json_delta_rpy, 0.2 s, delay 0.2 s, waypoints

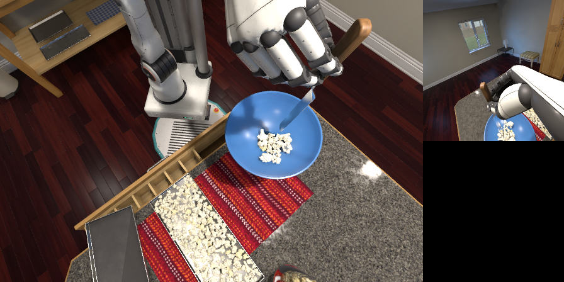R 386 462 609, 7 72 -69, 100 -9 1, 11, tips 20 54 176, 29 88 180, 6 84 179, -18 78 173, -39 81 155. Camera 632 338 868, -34 -10 -93, -12 99 -7

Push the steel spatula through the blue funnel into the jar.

{"arm": {"position": {"x": 0.2, "y": 0.0, "z": -1.8}, "grip": 0.00, "thumb": {"thumb_x": 4.9, "thumb_y": 34.7, "thumb_z": -14.9}, "index": {"index_x": -0.3, "index_y": -26.5, "index_z": -10.0}, "middle": {"middle_x": 0.6, "middle_y": -13.3, "middle_z": -6.2}, "ring": {"ring_x": 0.0, "ring_y": 0.9, "ring_z": 0.0}, "little": {"little_x": 0.1, "little_y": 0.0, "little_z": 0.0}}}
